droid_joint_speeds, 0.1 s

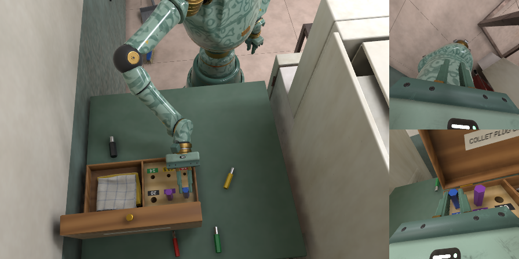R joints 74 88 -114 95 -3 -58 -31, 428 -680 948, 69 -64 -35, -68 -73 0, 21. L joints -9 41 -71 86 12 -50 -9, 39 256 566, -1 0 -100, 99 -16 -1, 24. Torso joints 373. Base. Camera 751 -957 2086, -35 36 -87, 74 67 -2

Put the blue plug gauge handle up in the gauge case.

[-0.04, -0.03, -0.02, -0.03, -0.04, -0.01, 0.08, 1.00, 0.00, 0.00, 0.00, 0.00, 0.00, 0.00, 0.00, 0.78, 0.000, 0.000, 0.000, 0.00]
